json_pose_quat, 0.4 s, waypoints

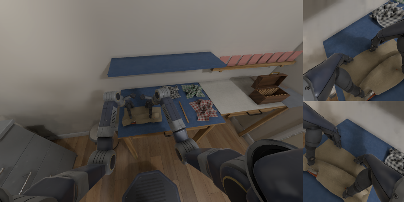R 542 -53 833, -28 23 -93, 96 13 -25, 96, tips 15 -12 123, 21 106 124, 4 106 126, -13 107 122, -28 101 104. L 557 65 834, -28 -23 -93, -96 12 26, 96, tips 15 13 123, 21 -104 125, 4 -107 126, -13 -107 122, -28 -103 103. Base. Head -9 49. Camera 111 -12 1443, 65 -10 -75, -15 -99 0
{"right": {"position": [0.542, -0.053, 0.833], "rotation": [0.181, -0.661, -0.728, 0.010], "gripper": 0.096, "thumb": [0.015, -0.012, 0.123], "index": [0.021, 0.106, 0.124], "middle": [0.004, 0.106, 0.126], "ring": [-0.013, 0.107, 0.122], "little": [-0.028, 0.101, 0.104]}, "left": {"position": [0.557, 0.065, 0.834], "rotation": [0.183, 0.663, -0.726, -0.012], "gripper": 0.096, "thumb": [0.015, 0.013, 0.123], "index": [0.021, -0.104, 0.125], "middle": [0.004, -0.107, 0.126], "ring": [-0.013, -0.107, 0.122], "little": [-0.028, -0.103, 0.103]}, "base": [0.000, 0.000, 0.000], "head": [-0.149, 0.850]}

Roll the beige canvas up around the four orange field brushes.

{"right": {"position": [0.541, -0.053, 0.831], "rotation": [0.182, -0.661, -0.728, 0.010], "thumb": [0.015, -0.012, 0.124], "middle": [0.004, 0.107, 0.125], "little": [-0.029, 0.104, 0.102]}, "left": {"position": [0.557, 0.065, 0.832], "index": [0.021, -0.105, 0.125], "little": [-0.028, -0.105, 0.103]}, "head": [-0.151, 0.850]}
